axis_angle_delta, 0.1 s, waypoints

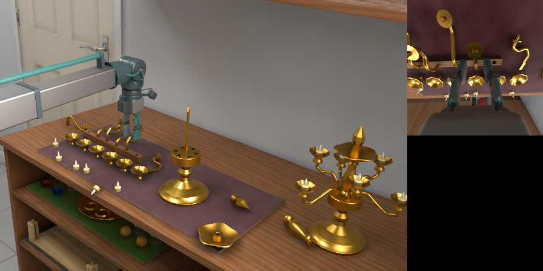R 1008 82 85, 0 -1 -100, 1 -100 1, 34. Base. Camera 53 -962 721, 72 56 -41, 63 -77 7

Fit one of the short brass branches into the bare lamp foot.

position: 0.0 0.0 -1.6; rotation: 0.18 -0.96 0.22 0.1
base: 0.0 0.0 0.0
